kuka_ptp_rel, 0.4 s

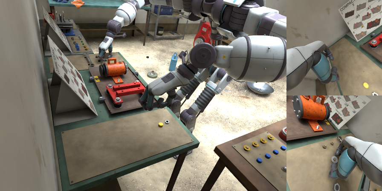R joints 90 81 -93 113 67 -29 10, 600 -397 7, 0 0 -100, 86 51 0, 23, tips 24 28 133, 25 88 135, 8 54 93. L joints 108 83 -91 119 61 -52 42, 649 417 175, 0 0 -100, -100 9 0, 16, tips 24 -33 133, 26 -84 135, 9 -54 93. Torso joints 453. Base. Camera 979 856 608, -42 -70 -57, -89 44 12

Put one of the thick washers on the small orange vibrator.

R: PTP_REL {A1 -0.01, A2 -0.02, A3 0.00, A4 -0.05, A5 0.06, A6 0.01, A7 -0.06}
R: GRIP(15.2)
R: SET_thumb({thumb_x 0.0, thumb_y 4.5, thumb_z -0.1})
R: SET_index({index_x 1.3, index_y -6.2, index_z 0.0})
L: GRIP(15.7)
